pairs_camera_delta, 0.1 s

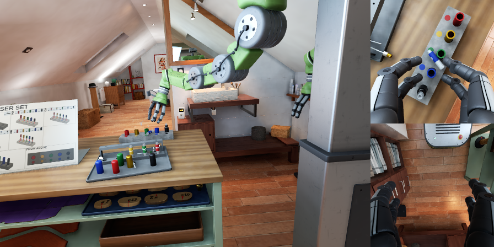R 592 -47 977, 7 97 25, -100 7 -1, 126, tips 18 -74 147, 18 74 147, -18 74 147, -18 -74 147. L -174 -24 1153, -32 95 0, -48 -17 86, 36, tips 18 26 146, 18 -26 147, -18 -26 147, -18 26 146. Base. Camera 369, -7 -96 -25

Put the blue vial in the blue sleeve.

R: position x=+0 y=+0 z=+0 rotation rx=+0.0 ry=+0.0 rz=+0.1 | L: position x=-8 y=+6 z=-8 rotation rx=+4.5 ry=-6.0 rz=-3.8 grip=-6 thumb thumb_x=+0 thumb_y=-5 thumb_z=+0 index index_x=+0 index_y=+5 index_z=+0 middle middle_x=+0 middle_y=+5 middle_z=+0 ring ring_x=+0 ring_y=-4 ring_z=+0 | base forward=+0 left=+0 turn_left=+0.0
